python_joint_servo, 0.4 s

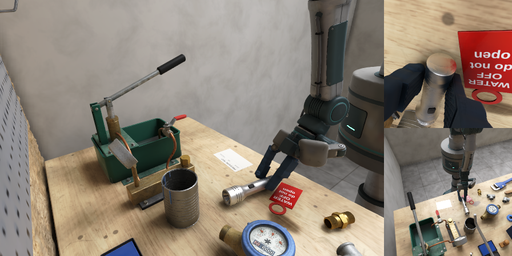R joints -32 60 132 4 -47 -8, 437 242 24, 50 26 -82, -58 81 -10, 29. Torso joints 411. Camera 537 764 440, 18 -89 -43, -98 -18 -5
arm.servo_j([-0.563, 1.051, 2.306, 0.067, -0.819, -0.145])
arm.gripper.move(0.029)
torso.move(0.411)

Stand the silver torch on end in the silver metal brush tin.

arm.servo_j([-0.604, 1.015, 2.301, 0.361, -0.785, -0.760])
arm.gripper.move(0.000)
